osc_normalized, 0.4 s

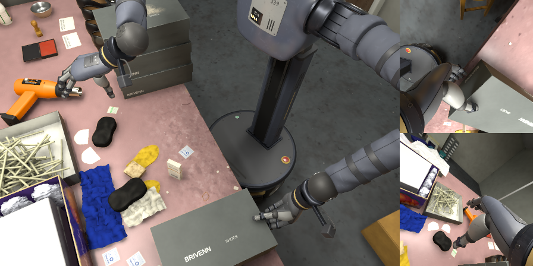R 688 -104 1089, 15 -22 -96, 84 -48 24, 96, tips 15 -13 123, 21 106 124, 4 106 125, -13 107 122, -28 104 102. L 483 408 827, 75 -48 -45, 38 -24 89, 83, tips 15 3 124, 21 -95 125, 4 -94 125, -12 -95 121, -27 -96 107. Camera 800 494 1678, -37 -43 -82, -77 64 1

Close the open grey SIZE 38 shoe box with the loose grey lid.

[0.000, -0.001, 0.000, 0.000, 0.000, 0.000, -1.00, 0.000, 0.000, 0.000, 0.000, 0.000, 0.000, 0.000, 0.000, 0.000, 0.000, 0.000, 0.000, 0.000, 0.000, 0.000, -0.051, 0.016, 0.184, 0.000, 0.000, 0.000, -1.00, -0.001, 0.061, -0.007, 0.003, -0.060, -0.001, 0.000, -0.062, 0.000, 0.000, -0.061, 0.000, -0.007, -0.044, -0.026]
